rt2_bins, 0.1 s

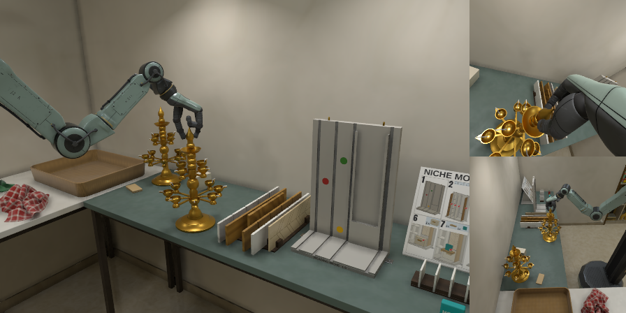R 703 -204 1169, 0 0 -100, 83 -56 0, 15, tips 21 33 149, 20 79 151, 9 54 84, -13 50 74. Base. Camera -273 -1150 1484, 76 58 -29, 60 -80 -3

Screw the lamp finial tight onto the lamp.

0 128 128 128 128 128 128 213 124 127 128 132 128 128 128 128 128 128 128 128 128 128 128
